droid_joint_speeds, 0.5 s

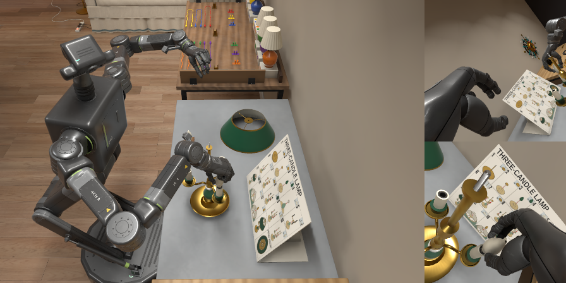R joints 80 40 -69 111 59 -76 40, 504 -89 242, 2 0 -100, 88 47 2, 24, tips 15 27 124, 25 65 125, 6 66 125, -10 43 55, -22 42 51. L joints 104 111 -88 115 159 -47 -67, 363 373 395, 48 -52 -70, -48 51 -71, 40, tips 15 -19 125, 23 -74 126, 6 -74 125, -10 -40 66, -21 -39 60. Torso joints 258. Base. Camera 612 -891 1197, -12 72 -69, 99 16 0

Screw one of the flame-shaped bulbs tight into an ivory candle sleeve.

[0.21, -0.49, -0.29, -0.17, -0.34, -1.10, 1.79, 0.91, 0.002, -0.002, 0.001, 0.000, 0.000, 0.000, 0.000, 0.000, 0.000, 0.000, 0.000, 0.000, 0.000, 0.000, 0.000, 0.00, 0.00, 0.00, 0.00, 0.00, 0.00, 0.00, 0.59, 0.000, 0.000, 0.000, 0.000, 0.000, 0.000, 0.000, 0.000, 0.000, 0.000, 0.000, 0.000, 0.000, 0.000, 0.000, -0.001, 0.000, 0.000, 0.000]
